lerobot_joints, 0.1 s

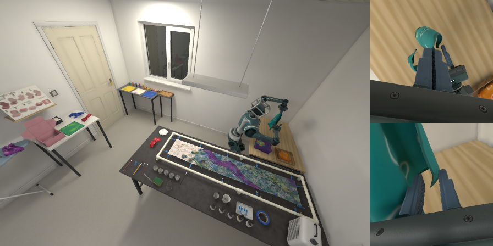R joints 80 0 -93 79 -127 5 27, 475 282 1007, 22 96 -17, 97 -22 0, 21. L joints 150 47 -114 97 105 -107 85, 434 306 1232, 30 30 -91, 70 -71 0, 2. Torso joints 354. Base. Camera -397 -1627 2221, -24 71 -66, 93 37 6
{"right_j1.pos": 79.6, "right_j2.pos": -0.2, "right_j3.pos": -93.1, "right_j4.pos": 78.6, "right_j5.pos": -126.7, "right_j6.pos": 5.3, "right_j7.pos": 27.3, "right_grip.pos": 19, "left_j1.pos": 149.6, "left_j2.pos": 47.1, "left_j3.pos": -113.9, "left_j4.pos": 96.9, "left_j5.pos": 105.1, "left_j6.pos": -106.7, "left_j7.pos": 84.7, "left_grip.pos": 2, "t1.pos": 353.7, "forward.pos": 0.0, "left.pos": 0.0, "turn_left.pos": 0.0}

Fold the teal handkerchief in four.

{"right_j1.pos": 79.7, "right_j2.pos": -0.9, "right_j3.pos": -93.3, "right_j4.pos": 77.6, "right_j5.pos": -126.4, "right_j6.pos": 5.0, "right_j7.pos": 27.2, "right_grip.pos": 19, "left_j1.pos": 149.6, "left_j2.pos": 47.1, "left_j3.pos": -113.9, "left_j4.pos": 96.9, "left_j5.pos": 105.1, "left_j6.pos": -106.7, "left_j7.pos": 84.7, "left_grip.pos": 3, "t1.pos": 353.7, "forward.pos": 0.0, "left.pos": 0.0, "turn_left.pos": 0.0}
